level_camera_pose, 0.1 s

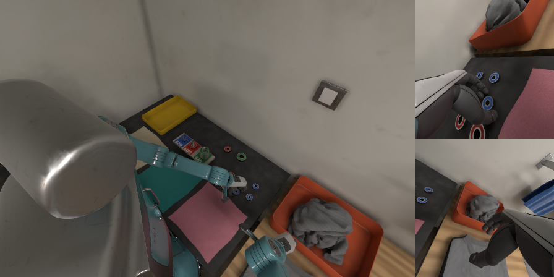R 231 726 137, 0 100 0, 93 0 36, 60, tips 15 9 124, 21 84 125, 4 84 125. L 150 888 414, 0 100 0, -93 0 -36, 42, tips 15 -19 124, 21 -76 126, 4 -75 125. Base. Camera 903, 1 76 65, 100 -1 0
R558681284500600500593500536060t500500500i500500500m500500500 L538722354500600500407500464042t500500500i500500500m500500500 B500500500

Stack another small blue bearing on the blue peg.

L537722354500600500407500464020t500488500i500513500m500512500
